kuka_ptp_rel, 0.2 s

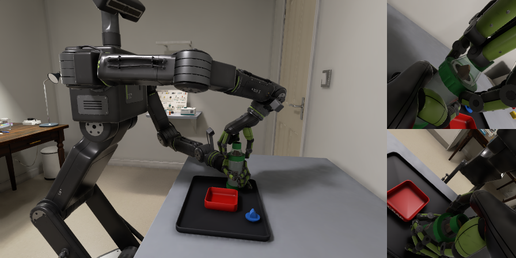R joints 89 10 -104 53 120 -109 -143, 479 -104 122, -2 0 -100, -99 -12 1, 51, tips 15 12 124, 25 78 126, 6 79 126, -10 43 56, -22 42 51. L joints 20 7 -49 84 15 -8 89, 490 -148 62, 11 -98 -15, -99 -11 0, 0, tips 14 -31 121, 20 -47 122, 4 -46 121, -12 -48 122, -28 -85 110. Torso joints 444. Base. Camera 435 -788 345, -13 97 -20, 99 14 0

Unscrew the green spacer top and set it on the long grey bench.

R: PTP_REL {A1 -0.70, A2 2.87, A3 2.08, A4 1.32, A5 2.49, A6 3.36, A7 9.51}
R: GRIP(61.3)
R: SET_thumb({thumb_x 0.3, thumb_y -6.9, thumb_z 0.2})
R: SET_index({index_x -0.6, index_y 5.9, index_z 0.2})
R: SET_middle({middle_x 0.0, middle_y 6.8, middle_z 0.3})
R: SET_ring({ring_x 0.1, ring_y -0.2, ring_z 1.1})
R: SET_little({little_x -0.4, little_y 0.0, little_z 1.1})
L: PTP_REL {A1 0.00, A2 -0.05, A3 0.00, A4 -0.03, A5 -0.03, A6 -0.02, A7 -0.01}
L: GRIP(0.0)
